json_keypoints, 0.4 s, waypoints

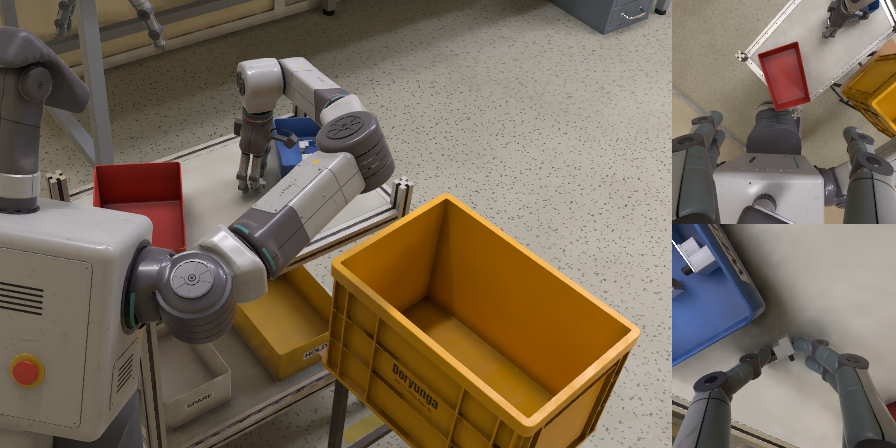R 739 -213 678, -2 0 -100, -99 11 2, 31, tips 0 -23 147, 12 19 147, -12 31 146. L 489 -41 1132, 0 0 -100, 0 -100 0, 126, tips 0 75 145, 12 -74 147, -12 -74 147. Camera -649 -521 1879, 73 7 -68, 17 -98 7
{"right": {"points": [741.0, -212.7, 798.0, 764.5, -215.4, 677.6, 713.7, -209.6, 678.4], "thumb": [0.0, -23.4, 146.5], "index": [11.5, 18.7, 147.1], "middle": [-11.5, 31.1, 146.3]}, "left": {"points": [488.9, -40.8, 1252.1, 488.7, -113.6, 1132.0, 488.5, 32.5, 1132.3], "thumb": [0.0, 75.2, 145.4], "index": [11.5, -74.1, 146.5], "middle": [-11.5, -74.1, 146.5]}}

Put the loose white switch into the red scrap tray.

{"right": {"points": [740.2, -214.5, 798.1, 761.4, -217.3, 677.7, 715.0, -213.1, 678.5], "thumb": [0.0, -20.5, 146.5], "index": [11.5, 14.7, 147.1], "middle": [-11.5, 31.3, 146.1]}, "left": {"points": [488.6, -41.0, 1252.3, 488.4, -113.8, 1132.2, 488.3, 32.3, 1132.5]}}
